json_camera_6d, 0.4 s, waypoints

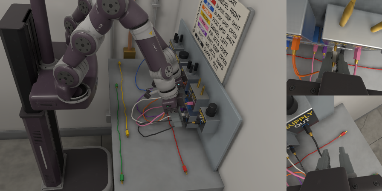R 135 98 943, 33 82 46, -23 55 -81, 24. L 179 -5 1118, 39 65 65, 12 66 -74, 15. Base. Camera 888, 9 -75 -65
{"right": {"position": [0.135, 0.098, 0.943], "rotation": [0.916, -0.160, -0.368, -0.228, 0.546, -0.806], "gripper": 0.024}, "left": {"position": [0.179, -0.005, 1.118], "rotation": [0.911, -0.372, -0.179, 0.124, 0.660, -0.740], "gripper": 0.015}, "base": [0.000, 0.000, 0.000]}

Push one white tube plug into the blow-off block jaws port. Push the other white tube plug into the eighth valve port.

{"right": {"position": [0.135, 0.099, 0.943], "rotation": [0.916, -0.160, -0.368, -0.228, 0.546, -0.806], "gripper": 0.024}, "left": {"position": [0.189, -0.007, 1.120], "rotation": [0.914, -0.368, -0.173, 0.125, 0.659, -0.742], "gripper": 0.000}, "base": [0.000, 0.000, 0.000]}
